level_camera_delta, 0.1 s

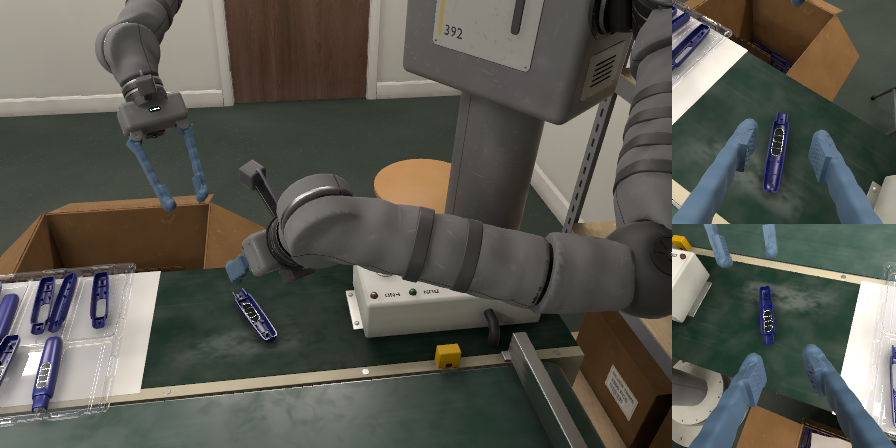R -236 496 763, 37 74 -56, -84 1 -55, 36. L -109 522 630, -39 71 59, 84 0 55, 50. Camera 657, 0 58 81, 100 -1 0

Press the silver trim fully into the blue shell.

R500500500 L501494497501501500500
